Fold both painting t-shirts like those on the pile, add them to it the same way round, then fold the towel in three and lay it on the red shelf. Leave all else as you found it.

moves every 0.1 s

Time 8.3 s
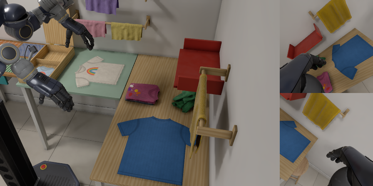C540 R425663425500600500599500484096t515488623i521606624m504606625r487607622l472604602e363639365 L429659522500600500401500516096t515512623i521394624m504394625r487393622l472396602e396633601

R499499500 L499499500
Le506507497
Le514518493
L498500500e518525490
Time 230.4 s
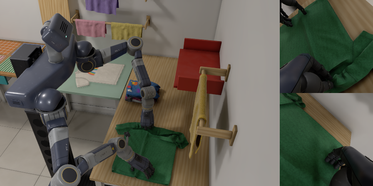C540 R504793439500600500599500484074t515502624i521590625m504592625r488585622l472587609e432720381 L508788514502593537507463592000t515460626i520447626m503451627r487453622l473451609e493694584

hold
Lm503511494
Lt504464481
hold
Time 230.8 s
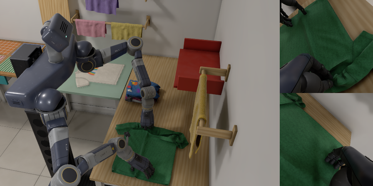C540 R504793439500600500599500484074t515502624i521590625m504592625r488585622l472587609e432720381 L508788514502593537507463592000t517458625i522446627m507451627r487453622l473451609e493694584

hold
hold
L499494502498500500500
L499488504496500500500
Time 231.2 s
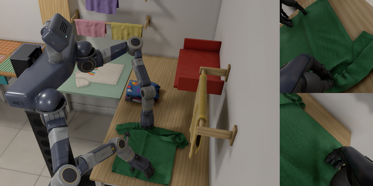C540 R504793439500600500599500484074t515502624i521590625m504592625r488585622l472587609e432720381 L508787514502593536507464593000t518458625i523446627m508450627r487453622l473451609e493694585

Rm500498501 L500486506495500500500
L500487508494501500500e490497518
L500487510493500500500
Rt500501500 L500488513492500500500
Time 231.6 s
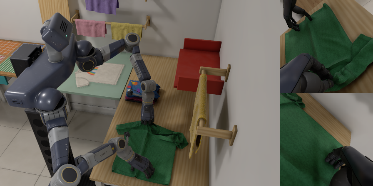C540 R504792439500600500599500484074t515502624i521590625m504591625r488585622l472587609e432720381 L509781517502596528507472596000t518458625i523446627m508450627r487453622l473451609e488693594

R498503500r500499500 L500490518488500501500
L501492523485500501500
Ri500499500 L502496524484500501500
Rl500499500 L502501522484500501500e467530527
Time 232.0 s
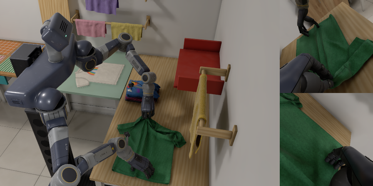C540 R504793439500600499599499484073t516502624i521590625m504592625r488584622l472587609e432720381 L509778525501600506507493600000t518458625i523446627m508449627r487453622l473451609e475702610

Rt499501500 L501506519485500501500e469532520
L501510516486500501500e472536513
Ri500499500 L501511513489500501500e479531506
Rt499501500m500498500 L501512510491500501500e485524502
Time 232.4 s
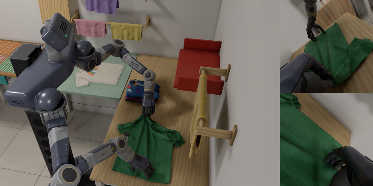C540 R504792439500600500599499484073t516503624i521589625m504591625r488584622l472586609e432720381 L510782531499599485507515599000t518458625i522446627m509448628r487453622l473451609e462717616

Rr500499500 L501512507493500500500
Rt499501500i500499500m500498500 L500511504494500500500
Rt499502500 L500506502
Rl500499500
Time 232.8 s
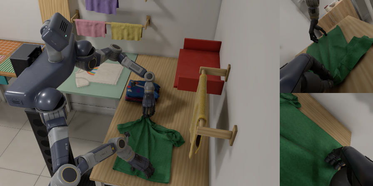C540 R504793439500600500599500484072t516503624i521589625m504591625r488583622l472586609e432720382 L510786533498597475507525597000t518458625i522446627m509448628r487453622l473451609e458724616

Ri500499500m500498500
Rr500499500
hold
Ri500498500 L499500501
L498502501
Rm500498501 L498504502
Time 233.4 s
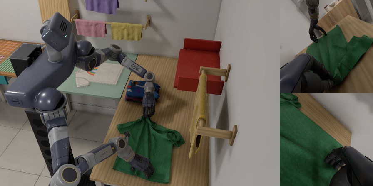C540 R504793439500600500599500484070t517504624i521588625m504590624r488583622l472585609e433720382 L510787533498597475507525597000t518458625i522446627m509448628r487453622l473451609e458725616

L498506503
Rt498502500 L498507503
Rr500499500l500499500 L498507503
L498506503
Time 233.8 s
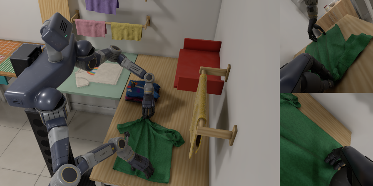C540 R504793439500600500599500484069t516504624i521587625m505589625r488582622l472584610e433720382 L510789534499597475507525597000t518459625i522446627m509448628r487453622l473451609e457726616

Rm499498500
L499503502
hold
Rt499502500
hold
Lt502465482i497521491m496513493
